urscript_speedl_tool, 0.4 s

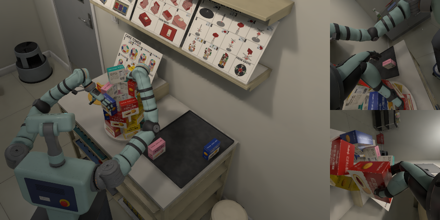R -155 982 1263, 26 83 49, -87 -2 49, 41, tips 13 13 105, 17 66 105, 3 66 106. L -343 1058 1119, 0 100 -4, -92 2 39, 81, tips 13 27 93, 18 -105 94, 4 -105 95. Base. Camera 1417, 1 69 72, 100 -1 0

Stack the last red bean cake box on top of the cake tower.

speedl(in_tool([0.047, -0.001, 0.068, 0.00, 0.01, -0.02]), a=5) # right
rq_move(174) # right
set_thumb([0.000, 0.000, 0.000]) # right
set_index([0.000, 0.000, 0.000]) # right
set_middle([0.000, 0.000, 0.000]) # right
speedl(in_tool([0.001, 0.000, 0.000, 0.00, 0.00, 0.00]), a=5) # left
rq_move(0) # left
set_thumb([0.000, 0.000, 0.000]) # left
set_index([0.000, 0.000, 0.000]) # left
set_middle([0.000, 0.000, 0.000]) # left
set_base([0.000, 0.000, 0.000])
